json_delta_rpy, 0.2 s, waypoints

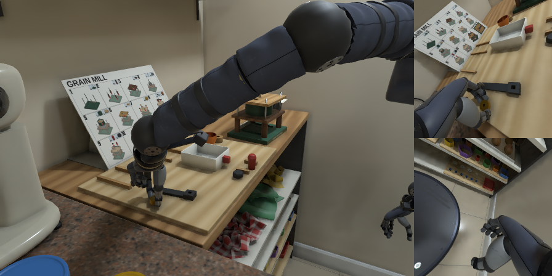R 96 -290 488, -37 0 -93, 93 0 -37, 60, tips 15 9 125, 21 84 126, 4 85 125, -12 85 122, -28 87 109. L 388 654 931, 0 0 -100, -94 34 0, 19, tips 16 -30 124, 24 -63 125, 5 -65 125, -10 -41 58, -21 -40 53. Camera -155 956 1308, 71 -61 -35, -65 -76 -1

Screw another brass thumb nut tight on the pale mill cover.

{"right": {"position": {"x": 0.1, "y": -0.1, "z": -0.1}, "thumb": {"thumb_x": 0.1, "thumb_y": -0.3, "thumb_z": 0.0}, "index": {"index_x": 0.0, "index_y": -0.7, "index_z": -0.1}, "middle": {"middle_x": 0.0, "middle_y": -0.6, "middle_z": 0.0}, "ring": {"ring_x": 0.0, "ring_y": 0.5, "ring_z": 0.0}, "little": {"little_x": 0.1, "little_y": -0.1, "little_z": 0.0}}, "left": {"position": {"x": 0.0, "y": 0.2, "z": 12.8}, "grip": 0.05, "thumb": {"thumb_x": 0.6, "thumb_y": -13.2, "thumb_z": -4.6}, "index": {"index_x": -1.1, "index_y": 6.2, "index_z": -2.1}, "middle": {"middle_x": 0.0, "middle_y": 7.8, "middle_z": -2.9}, "ring": {"ring_x": -0.1, "ring_y": -0.4, "ring_z": -0.6}, "little": {"little_x": -0.1, "little_y": -1.1, "little_z": -1.4}}}
